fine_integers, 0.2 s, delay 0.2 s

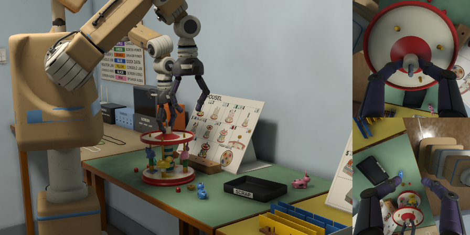R 370 -109 1111, 0 0 -100, -100 4 0, 37, tips 0 -27 145, 0 27 146. L 391 263 973, 0 0 -100, 75 66 0, 22, tips 0 19 146, 0 -20 146. Base. Camera -39 -1503 1356, 25 95 -18, 96 -26 -3
37035,-10859,111083,-21750,22643,13,3720,0,-2688,14544,0,2691,14620,39097,26350,97294,12968,28606,6,2167,0,1869,14611,0,-1959,14618,0,0,0

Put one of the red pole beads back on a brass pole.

37026,-10862,111094,-21753,22644,6,3771,0,-2711,14550,0,2768,14618,39146,26345,97304,12969,28604,8,3404,0,2814,14599,0,-2848,14641,0,-4,-4
